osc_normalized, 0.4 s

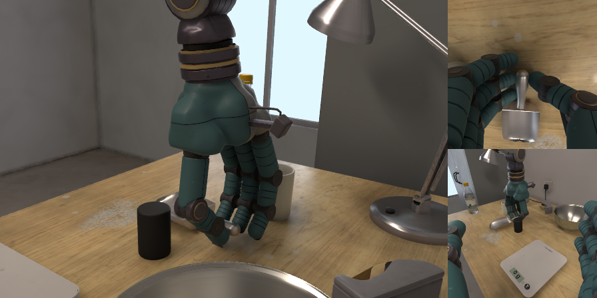R 670 -174 260, 65 76 -7, 76 -65 -3, 202, tips 0 -119 232, 37 116 235, 0 116 235, -37 116 235. L 958 212 36, 9 12 -99, -13 -98 -13, 19, tips 0 25 231, 37 -19 233, 0 -23 235, -37 -22 234. Camera 1271 -297 340, -52 80 -29, 83 55 3

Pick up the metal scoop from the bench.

[0.000, 0.000, 0.000, 0.000, 0.000, 0.000, -1.00, 0.000, 0.000, 0.000, 0.000, 0.000, 0.000, 0.000, 0.000, 0.000, 0.000, 0.000, 0.000, 0.179, -0.081, 0.009, -0.007, -0.117, -0.199, 0.96, 0.000, 0.000, 0.000, 0.000, 0.000, 0.000, 0.000, 0.013, -0.004, 0.000, 0.000, 0.000]
